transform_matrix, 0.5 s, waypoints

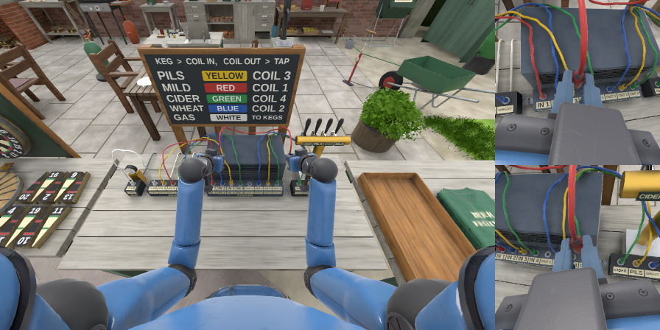R 596 -177 334, 77 20 -60, 25 -97 0, 15. L 597 113 334, 77 -21 -60, -26 -97 0, 15. Base. Head 0 50. Camera 109 0 876, 64 0 -77, 0 -100 0
right matrix: 0.585 0.255 0.770 0.596 0.153 -0.967 0.203 -0.177 0.796 -0.001 -0.605 0.334; gripper: 0.015
left matrix: 0.582 -0.261 0.770 0.597 -0.154 -0.965 -0.211 0.113 0.798 0.004 -0.602 0.334; gripper: 0.015
base: 0.000 0.000 0.000
head: -0.001 0.880

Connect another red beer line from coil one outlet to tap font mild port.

right matrix: 0.584 0.263 0.768 0.596 0.163 -0.965 0.206 -0.197 0.795 0.005 -0.606 0.204; gripper: 0.000
left matrix: 0.582 -0.265 0.769 0.597 -0.167 -0.964 -0.206 0.103 0.796 -0.008 -0.606 0.214; gripper: 0.000
base: 0.000 0.000 0.001
head: 0.000 0.880
